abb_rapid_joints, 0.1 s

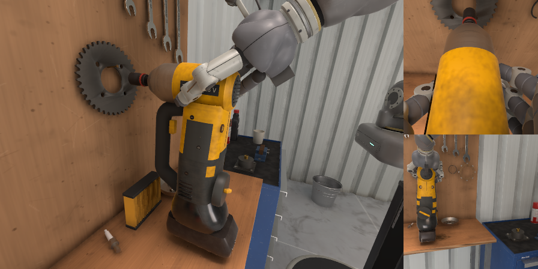R joints -101 56 -77 85 11 42 122, 610 502 336, 80 -2 -60, -2 -100 1, 63, tips 0 -48 175, 30 42 179, 0 38 179, -30 45 178. Torso joints 866. Camera 465 824 366, 37 -88 -30, -92 -40 4
MoveAbsJ [-101.0,56.1,-76.7,85.5,10.6,41.7,121.7], vmax, fine, tool0;
g_MoveTo 63.0;
Set_thumb [0.0,-48.2,175.3];
Set_index [30.3,41.9,178.8];
Set_middle [0.0,38.1,178.5];
Set_ring [-30.3,44.8,178.2];
Set_torso [865.7];

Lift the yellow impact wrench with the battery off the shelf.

MoveAbsJ [-101.5,48.5,-73.0,90.4,12.3,32.3,115.3], vmax, fine, tool0;
g_MoveTo 48.1;
Set_thumb [0.0,-11.9,165.8];
Set_index [30.3,19.8,174.0];
Set_middle [0.0,17.1,173.3];
Set_ring [-30.3,23.4,174.0];
Set_torso [867.0];
